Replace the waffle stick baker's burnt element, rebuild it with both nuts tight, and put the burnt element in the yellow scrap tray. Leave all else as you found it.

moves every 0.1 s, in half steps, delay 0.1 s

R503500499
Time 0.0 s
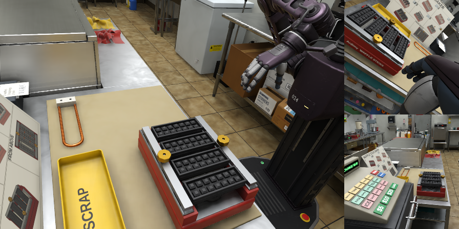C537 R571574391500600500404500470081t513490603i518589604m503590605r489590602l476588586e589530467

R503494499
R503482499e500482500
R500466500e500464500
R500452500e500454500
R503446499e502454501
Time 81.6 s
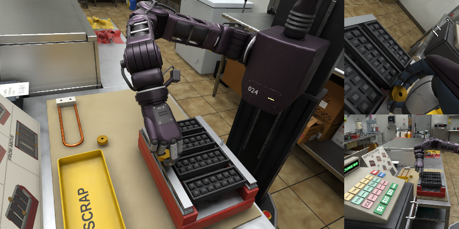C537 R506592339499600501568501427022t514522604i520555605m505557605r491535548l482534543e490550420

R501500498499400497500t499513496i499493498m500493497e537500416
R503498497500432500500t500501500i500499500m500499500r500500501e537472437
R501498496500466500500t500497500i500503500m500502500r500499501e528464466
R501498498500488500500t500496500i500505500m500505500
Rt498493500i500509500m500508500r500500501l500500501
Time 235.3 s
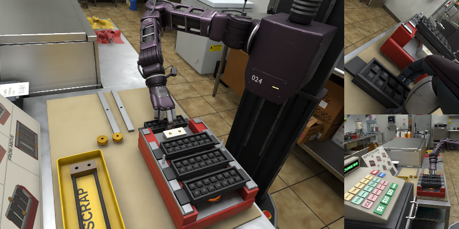C537 R508615394506599487542486410043t512512604i520567605m505568605r492534555l482533550e494556483

Rt500504500m501500500
Rt501507500i500496500m500496499
Rt502523495i499488498m500489497r500500498l500500498
Rt504536488i498480496m499481494
Rt504539485i498478495m499479493r500500497
R501494498t504539484i498477494m499478492l501500498
R501488498r500500498
R501476498r500500498l500500498
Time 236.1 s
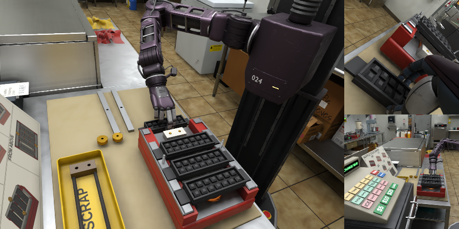C537 R508615394506599487542486410038t512515604i520566605m505566605r492534553l482533548e494556483

R503470499t505540483r500500498l500500498
R503474499
Rr500500498l500500498
hold
hold
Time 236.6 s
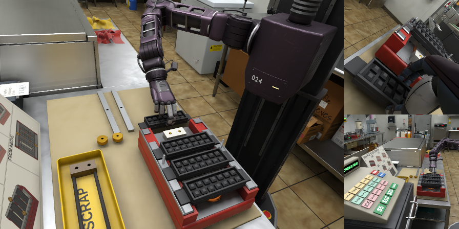C537 R508610394506599487542486410038t513515605i520565605m505565605r492534549l482533544e494555484

Rt504540483r499501498l500501499
R503482497
R505452493
R509424478
R514412452502500501500e481464460
R521424424
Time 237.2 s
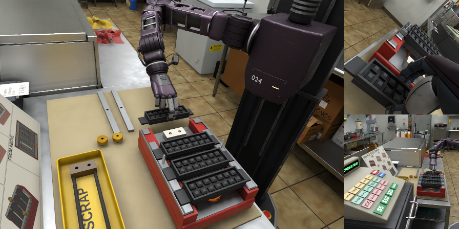C537 R509600391506599487542486410038t512515605i520565605m505565605r491535548l482534543e493551481

R526446401502500501500
R528472399502500501500
R524490415
R517500444
R508500473e497490473
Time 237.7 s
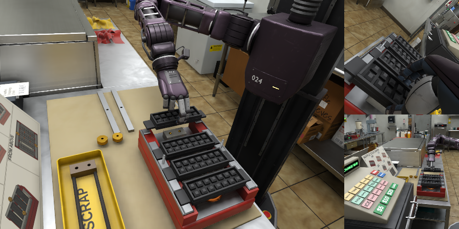C537 R514591370505599489542488410038t512515605i520565605m505565605r491535548l482534543e486544458

hold
R502498501
hold
hold
R504512501
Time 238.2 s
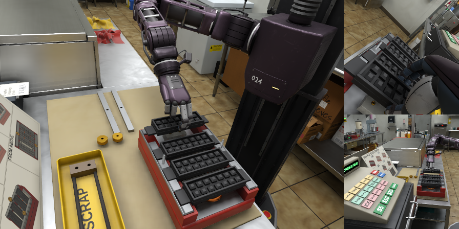C537 R514591368505599489542487410038t512515605i520565605m505565605r491535548l482534543e486543457

R504526501503502499500
R504530501
R503524499t503531489i498483496m500484495r500501499l500501500
Rt501511498i499494499m500494499r500501500
R502506501t500499500i500501500m500501500r500499500l500499500
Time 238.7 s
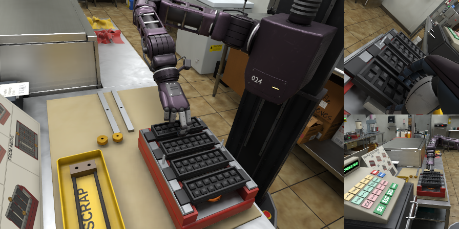C537 R514597368506599490541488410038t512514605i520565605m505565605r491535547l482534543e486545456

Rt500497500i500504500m500503500r500499500l500499500
Rt500496500i500505500m500505500
R503502499t500490499i500510500m500510500r500500503l501499503
Rt500493500i500506500m500510500
Rt500497500i501500500m500511500r500501505l500501504
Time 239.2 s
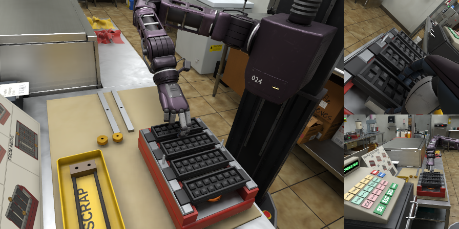C537 R514597368506599489541488410052t512507604i520573605m505569605r491534549l482533544e486545456

R503488497t500502500i500496500m500511500r500500504l500500504
R503470497i500497500m500511500r500499504
R497460503502506501500t500511500i500490500m500490501r500499503l501499503
R485464518502520501500t500513500i500488500m500488500
R467478535502536501500i500490500
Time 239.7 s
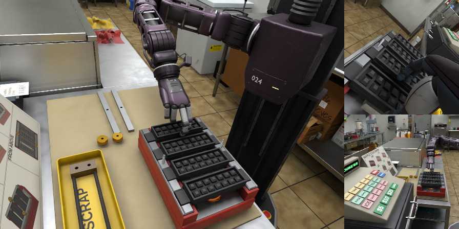C537 R514592369505599490538489408047t512511604i520567605m505573606r492534555l482533550e486543459

R453494550502550501500t500503500m500494499
R445508558504560501500t500502500m500495500
R440518561504564501500m500495500
R441522559504564501500t501502500i500498500m500499500
R441526559504564501500t501513497i499493498m500494498r500500498l500500498
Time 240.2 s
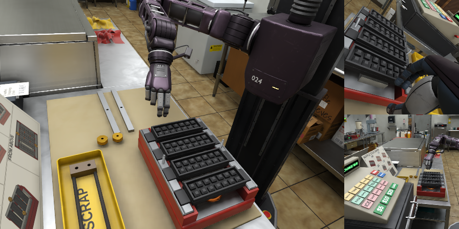C537 R502592381501600490498490400030t512518604i520560605m505562605r492534555l482533550e490545473

R441530559504564500500t501500500i499500500m500498500r500501500l500501500
R440532561504564500500t500498500i500502500r500500501
R440532561504564500500r500500501l500500501
R440534561504566500500
R439536558504564500500
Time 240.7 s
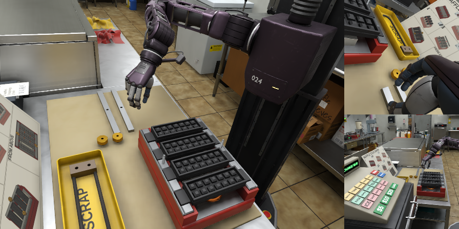C537 R487599396497600494445493417026t513520604i520559605m505559605r492534556l482533550e496552486

R439538558505564498500
R446534552503558497500
R456526543503548499500
R472518528502530501500
R489508513502514501500
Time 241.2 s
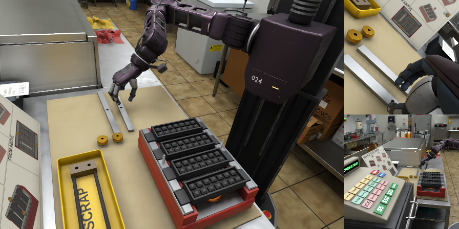C537 R472607411497600498411496454028t513519604i520559605m505559605r492534556l482533550e498554490

hold
hold
hold
hold
R500512496
R500524496e494498493
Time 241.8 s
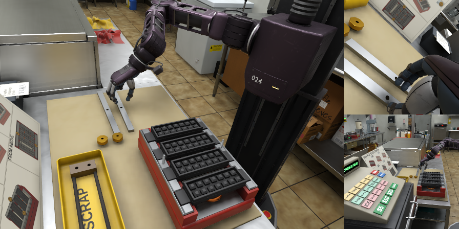C537 R471609412497600499409496460028t513519604i520559605m505559605r492534556l482533550e498555489

R500528496e494498493
R501524498e495500496
R503520499e496502499
R503514499
R503510499
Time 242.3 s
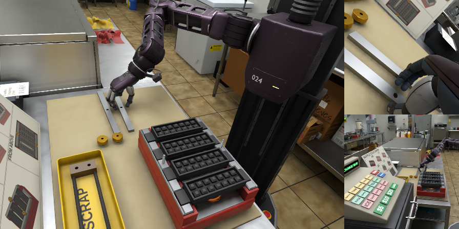C537 R471615412497600499409496460028t513519604i520559605m505559605r492534556l482533550e497555488

hold
hold
Rt500505500i500496500m500495500
hold
Ri500496500m500495500
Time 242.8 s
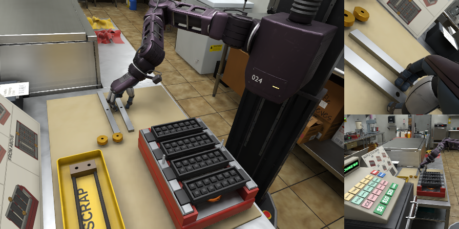C537 R471616412497600499409497460021t513522604i520557605m505556605r492534556l482533550e497555488

Rt500503500i500496500m500495500
Rt500503500i500496500m500495500
Ri500496500m500499500
Rt500499500i500495500m500501499
Rt500503499i500499499m500497498
Rt501508498i499497499m500494498r500500498l500500498
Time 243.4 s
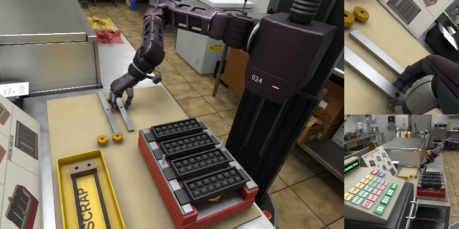C537 R470616412497600499409496460016t513524604i520552606m505554605r492534556l482533550e497555488

Rt501514496i499495498m500492498l501500498
R501498498r500500497
R501492498l501500498
R501486498m499493497r500500498
R503476499r500500498l500500498
R503470499r500500498l500500498
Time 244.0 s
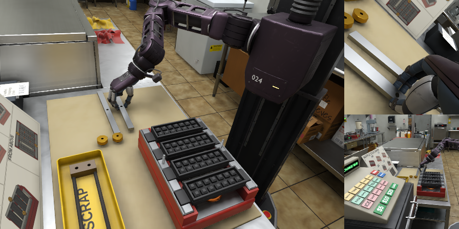C537 R471614412497600499409497460014t513526604i520552605m505552605r492534552l483533547e497554488

R503476499
Rr500500498l500500498
R500498500
hold
Rr500501498l500501499
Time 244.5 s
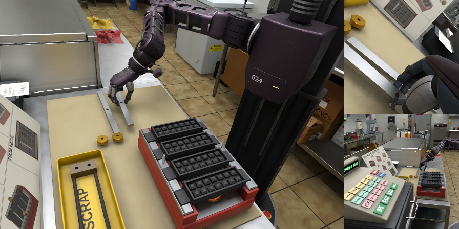C537 R470611412497600499409497460014t513526604i520552605m505552605r492533549l482533544e497554489

R504484495
R508458486
R517438468
R530430445e475466454
R540434425502498501500e465452424
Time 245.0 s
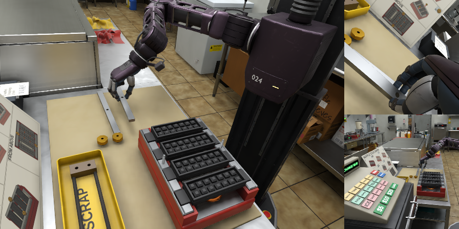C537 R473601406497600498409496460014t513526604i520552605m505552605r492534548l482534544e495551484

R544444414e465438407
R547456407e471426397
R548464405500498500500e486414387
R550470404e500404382
R553474402e515406377
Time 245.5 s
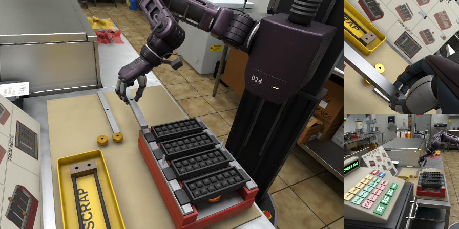C537 R484590383496600499409496458014t513526604i520552605m505552605r492534548l482534544e489531457

R552478404502498501500e527420380
R550482404e535438383
R551486402e537458388
R551490402e547462390
R553494402500498500500e549474397
